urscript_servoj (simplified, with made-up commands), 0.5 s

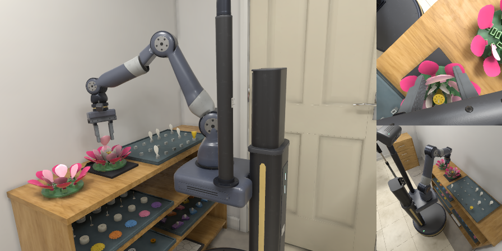R joints -24 35 77 6 74 -134, 477 208 175, -12 5 -99, 40 91 0, 46. Torso joints 478. Base. Camera -411 939 468, 52 -82 -22, -85 -53 -4
servoj([-0.4147, 0.6091, 1.3371, 0.1020, 1.2899, -2.3431])
rq_move(147)
set_torso([0.478])
set_base([0.000, 0.000, 0.0000])

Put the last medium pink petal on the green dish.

servoj([-0.6419, 0.8676, 0.9391, 0.0550, 1.4804, -2.7852])
rq_move(151)
